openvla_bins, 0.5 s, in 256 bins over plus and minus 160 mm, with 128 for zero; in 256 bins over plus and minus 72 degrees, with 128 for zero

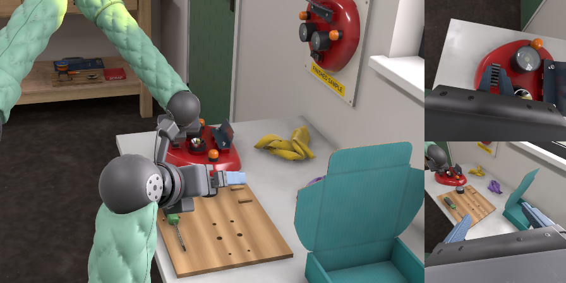R -5 71 967, 52 5 86, 85 -17 -50, 110. L -108 -12 1644, -16 35 92, 98 -6 20, 17. Camera 1608, 4 -88 -47

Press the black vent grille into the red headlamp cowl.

128 128 128 128 128 128 255 126 136 133 128 128 128 1
